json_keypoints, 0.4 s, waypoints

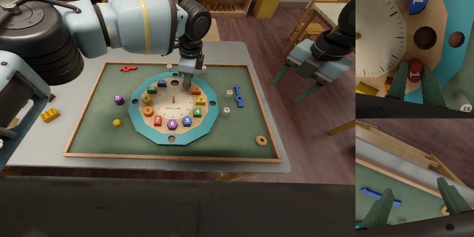R 506 -326 109, 1 0 -100, -79 -61 0, 70. L 590 -25 45, 0 0 -100, 98 -19 -1, 22. Base. Head 1 60. Camera 214 2 422, 50 1 -87, 2 -100 0
{"right": {"points": [504.8, -325.7, 229.5, 541.2, -298.6, 109.6, 470.2, -354.0, 109.3]}, "left": {"points": [590.9, -25.6, 164.8, 611.0, -29.1, 44.7, 569.7, -21.0, 44.9]}, "base": [0.0, 0.0, 0.000], "head": [0.024, 1.047]}

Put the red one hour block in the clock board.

{"right": {"points": [504.8, -325.7, 229.4, 541.2, -298.6, 109.5, 470.2, -353.9, 109.3]}, "left": {"points": [590.9, -25.5, 164.1, 618.4, -30.5, 44.0, 562.4, -19.6, 44.2]}, "base": [-0.1, 0.0, 0.000]}
